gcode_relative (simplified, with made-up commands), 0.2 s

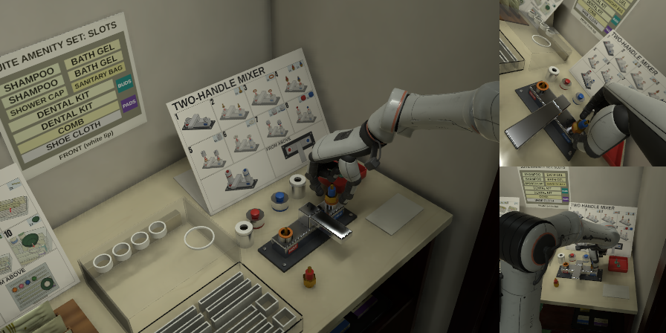R 617 -126 84, 0 0 -100, 95 32 0, 22, tips 21 37 176, 22 97 178, 9 62 105, -14 57 93, -30 55 84. Base. Camera -11 595 964, 61 -47 -64, -64 -76 -6

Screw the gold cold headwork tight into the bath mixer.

G91 G1 X0.2 Y-0.1 Z-0.3 A0.0 B0.0 C16.1 S22.1
